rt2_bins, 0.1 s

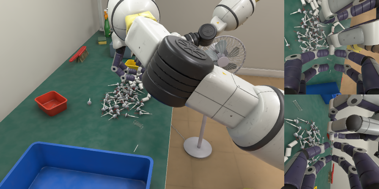R 828 183 197, 61 71 -34, 27 22 94, 11, tips 30 -18 233, 29 18 233, -29 10 234, -29 -8 234. L 770 274 183, -16 -7 -99, -86 -48 17, 17, tips 29 21 210, 29 -22 211, -29 -22 210, -29 22 210. Camera 249 948 663, 50 -67 -56, -80 -60 0

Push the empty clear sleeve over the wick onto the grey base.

0 128 128 128 128 128 128 255 128 128 128 128 128 128 128 128 128 128 128 128 128 128 128 128 128 128 241 128 128 128 128 129 128 128 129 128 128 127 128
